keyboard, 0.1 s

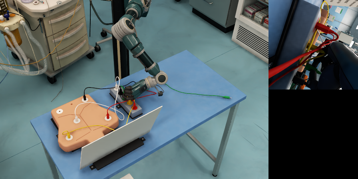R -72 1261 1289, -88 34 34, -35 2 -94, 0, tips 17 36 106, 19 57 109, 7 45 63, -10 43 56, -22 42 51. Base. Camera 1340, -1 69 72, 100 1 0

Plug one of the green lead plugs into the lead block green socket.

> a2 w2
